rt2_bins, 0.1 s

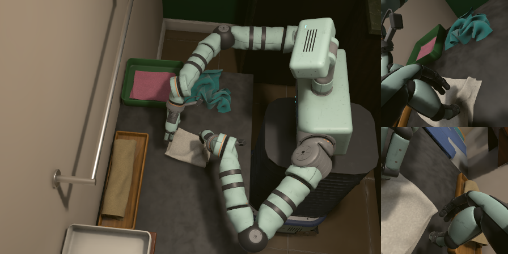R 557 104 73, 7 -2 -100, 24 97 0, 30, tips 12 18 104, 18 61 105, 4 61 105. L 420 136 72, 0 0 -100, -62 79 0, 30, tips 13 -18 104, 18 -61 105, 4 -61 105. Base. Camera 444 799 1471, 3 -46 -89, -100 -9 2

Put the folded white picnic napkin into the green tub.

0 128 129 128 128 128 128 159 128 128 128 128 128 128 128 129 128 128 129 128 128 128 125 156 128 129 128 128 127 128 128 127 127 128 128 128
